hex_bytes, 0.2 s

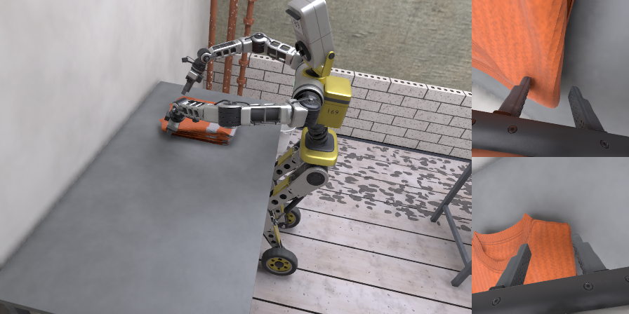R -174 876 1579, -42 90 -16, 20 26 95, 60. L -212 924 1296, -29 86 42, -19 38 -91, 56. Base. Camera 1778, 6 63 77, 99 -10 0

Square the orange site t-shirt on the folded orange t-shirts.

80080080080080080074B8047D78037F88038078CF800800800
